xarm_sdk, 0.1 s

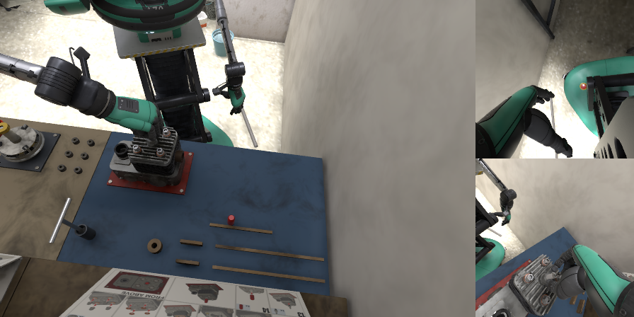R 411 -93 990, -1 -1 -100, 10 99 -1, 8, tips 15 31 124, 15 64 125, 6 44 72, -10 40 65, -22 39 58. L 73 212 636, -59 -27 -76, -63 -43 65, 96, tips 15 12 123, 21 -106 124, 4 -106 125, -13 -107 122, -28 -104 102. Base. Camera 811 -29 1522, -44 20 -87, 31 95 6
right.set_servo_cartesian([410.8, -93.2, 990.5, -179.3, -0.3, 174.3])
right.set_gripper_position(71)
right.move_thumb(15.2, 30.7, 124.3)
right.move_index(15.5, 63.9, 125.3)
right.move_middle(6.4, 43.6, 72.2)
right.move_ring(-10.2, 40.3, 64.7)
right.move_little(-21.8, 39.4, 58.4)
left.set_servo_cartesian([73.5, 212.2, 636.0, 139.6, 5.2, -59.7])
left.set_gripper_position(850)
left.move_thumb(15.1, 12.0, 123.1)
left.move_index(21.1, -105.7, 124.2)
left.move_middle(4.0, -106.2, 125.3)
left.move_ring(-12.6, -106.9, 121.5)
left.move_little(-28.1, -104.4, 102.2)
base.move(0.0, 0.0, 0.0)

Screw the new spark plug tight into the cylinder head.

right.set_servo_cartesian([411.1, -92.2, 991.2, -179.9, -0.7, 194.8])
right.set_gripper_position(69)
right.move_thumb(15.0, 30.8, 124.3)
right.move_index(15.3, 63.6, 125.2)
right.move_middle(6.4, 43.6, 74.2)
right.move_ring(-10.3, 40.5, 65.5)
right.move_little(-20.8, 39.4, 59.4)
left.set_servo_cartesian([73.4, 212.4, 635.6, 139.5, 5.2, -59.7])
